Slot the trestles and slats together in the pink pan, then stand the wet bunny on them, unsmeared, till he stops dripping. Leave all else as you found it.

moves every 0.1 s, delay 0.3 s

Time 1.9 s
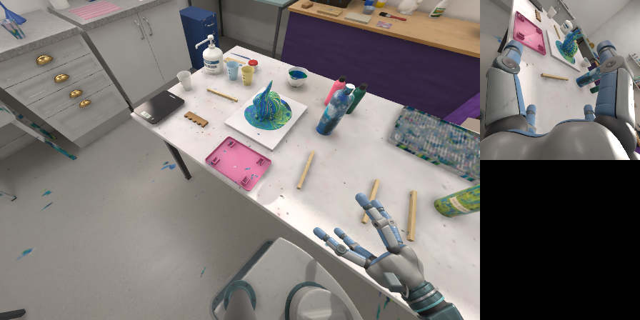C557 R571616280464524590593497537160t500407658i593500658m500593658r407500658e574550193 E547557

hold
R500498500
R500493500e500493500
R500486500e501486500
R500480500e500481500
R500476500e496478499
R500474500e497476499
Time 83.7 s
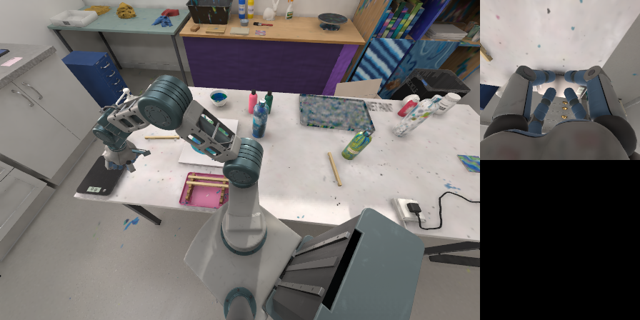C556 R372661357464593510433482428031t500475657i525500657m500525657r476500657e458565334 E450556

hold
hold
hold
hold
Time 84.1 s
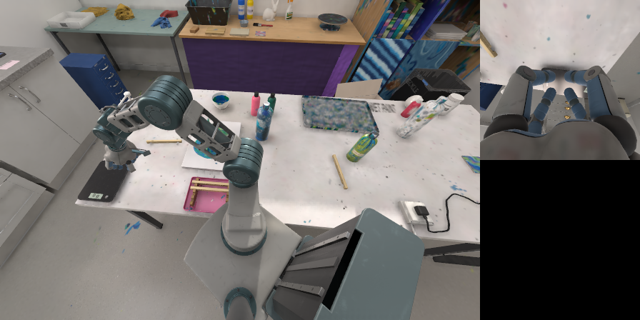C556 R371661357464593510433482428031t500475657i525500657m500525657r476500657e456565336 E450556

hold
hold
hold
hold
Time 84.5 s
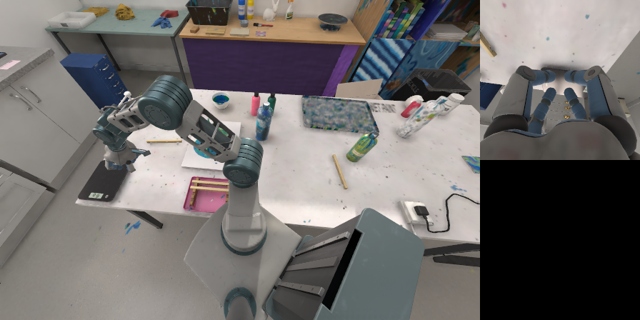C556 R371661357464593510433482428031t500475657i525500657m500525657r476500657e456565336 E450556

R508501522502500499500t500493500i507500500m500506500r493500500 B500500500
R516503545503501497500
R521504557504502498500m500506500
R520504556505501499500m500503500
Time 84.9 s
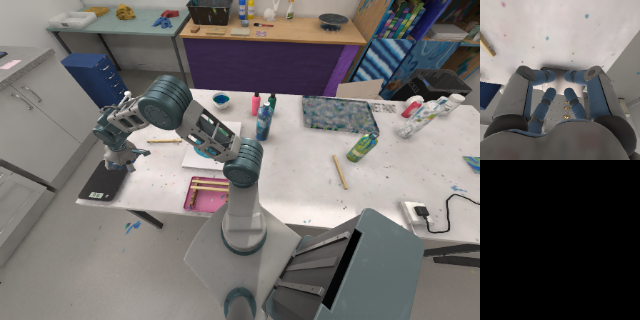C556 R372661357464593510433482428031t500475657i525500657m500525657r475500657e456565336 E450556

R520503554505501498500
R520503555505501497500
R519504555505501495500
R518504553504502493500
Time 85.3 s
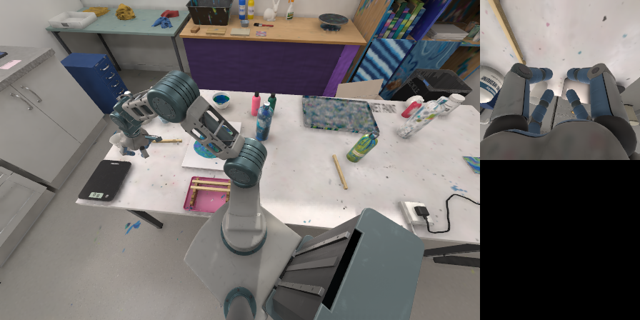C556 R380662380467593517432489428044t500468657i531500657m500531658r469500658e459566344 E450556

R516503546503502493500e496515518
R513502538502501493500
R510501526501501495500
R505501516501501497500
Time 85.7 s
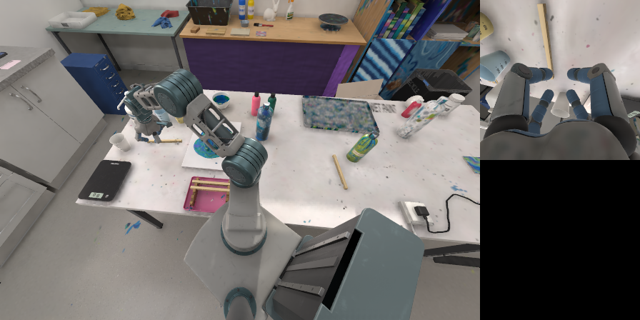C556 R389664403475594522430498429044t500468657i531500657m500531658r469500658e459570352 E450556

R502501507
hold
hold
hold
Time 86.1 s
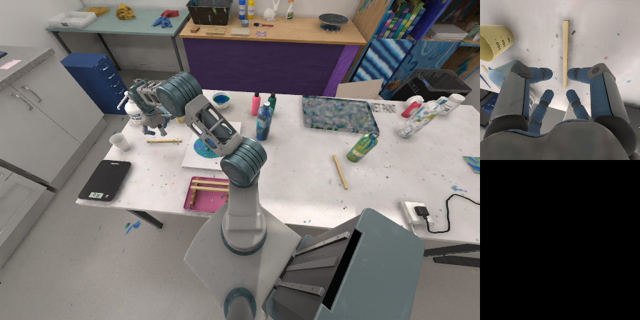C556 R392665413482595524429504430044t500468657i531500657m500531658r469500658e457574357 E450556

R497514501498500496500
R495528503495500491500
R492537504494500489500
R493535503495500490500
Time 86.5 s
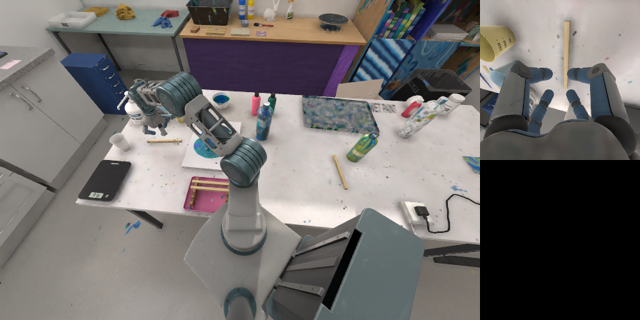C556 R392665413482595524429504430044t500468657i531500657m500531658r469500658e457574358 E450556

R496531502496500493500
R497527501498500495500
R498521501499501497500
R499516500
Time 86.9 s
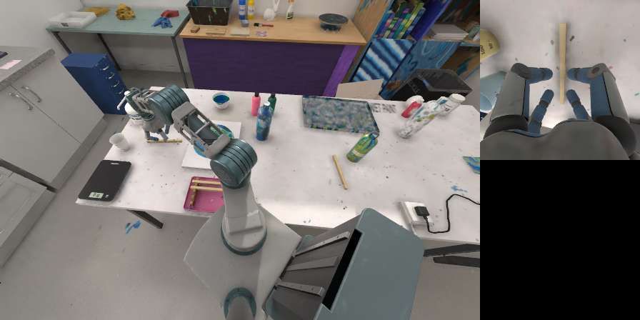C556 R390679414496599516430508429044t500468657i531500657m500531658r469500658e445586362 E450556

R500509500
hold
hold
hold
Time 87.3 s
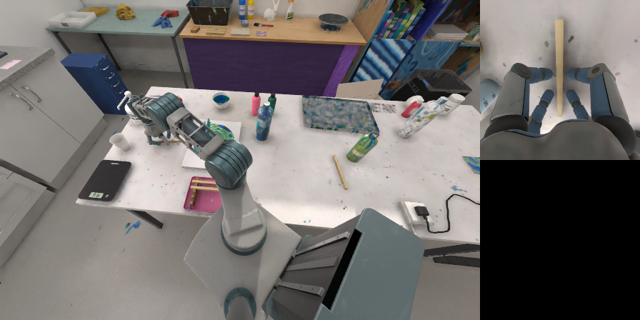C556 R390688415500599514430510429044t500468657i531500657m500531657r469500658e440594363 E450556

Rt500505500i495500500m500495500r505500500
hold
Rt500505500r505500500
Rt500505500i495500500m500495500r505500500
Rt500505500i495500500m500495500r505500500
Rt500505500m500495500r505500500
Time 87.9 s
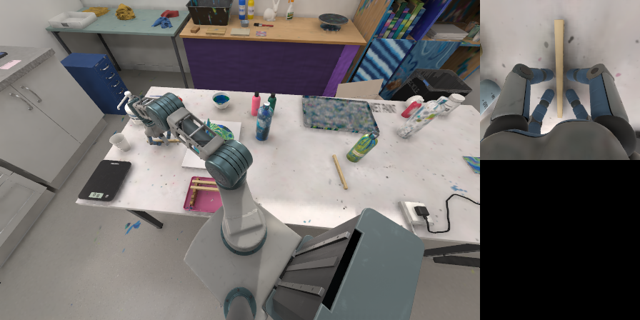C556 R390688415500599514430510430038t500472657i528500657m500528657r472500658e440594363 E450556

Rt500505500i495500500m500495500r505500500
Rt500505500i495500500m500495500r505500500
Rt500505500i495500500m500495500r505500500
Rt500501499i499500499m500499499r502500499
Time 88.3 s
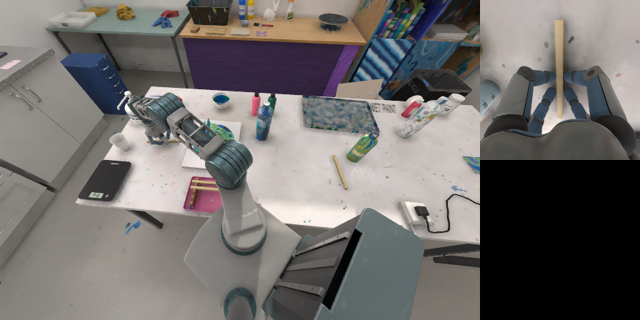C556 R390688415500599514430510430027t500477657i523500657m500523657r477500658e440594363 E450556

Rt500504497i493500496m500493496r507500496
Rt500508495i487500493m500487493r512500493
Rt500510495i485500492m500485492r515500492
Ri486500493
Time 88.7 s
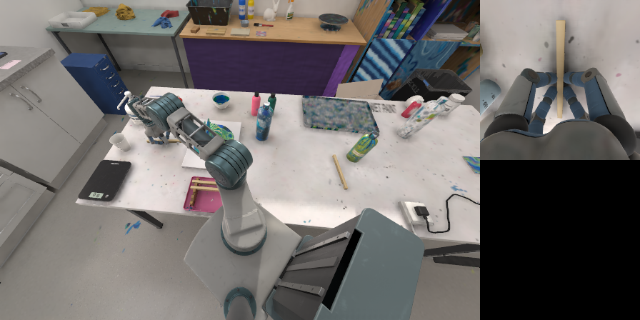C556 R390688415500599514430510430021t500481658i521500658m500520658r480500658e440594363 E450556

Rt500508497r513500494
hold
hold
R500494500
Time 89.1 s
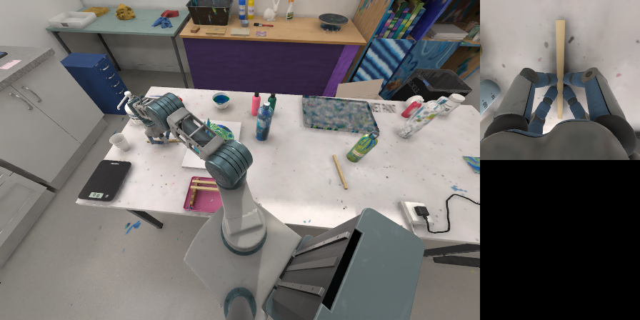C556 R390688415500599514430510430018t500482656i519500656m500519656r482500656e440594363 E450556

R500488500
R500481500
R500478500
R500480500
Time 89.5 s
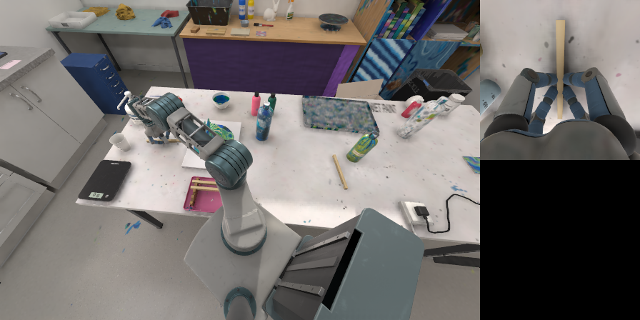C556 R390687414500599514430510430018t500482657i519500656m500519656r482500656e440594363 E450556

R500484500
R500491500
hold
hold
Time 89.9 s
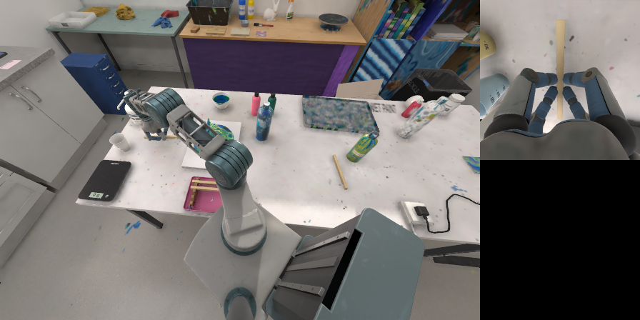C556 R390679415500599514430510430018t500482657i519500656m500519656r482500656e441589362 E450556

hold
R500490477502494507500e525476489
R501480452505488515500e546454476
R505473437505485518500e553450468
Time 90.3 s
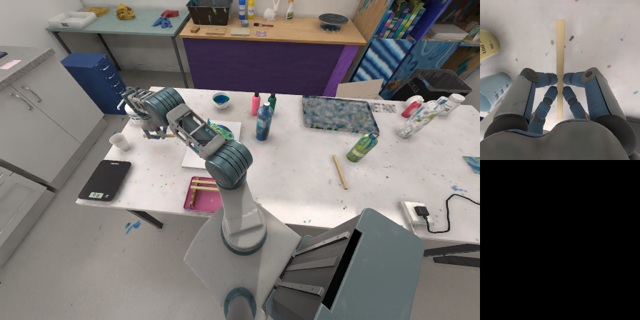C556 R390677415500599514430510430018t500482657i519500656m500519656r482500656e441588362 E450556

R503475435503485517500
R500477436501485512500
R501475437500486507500
R500475437500486502500
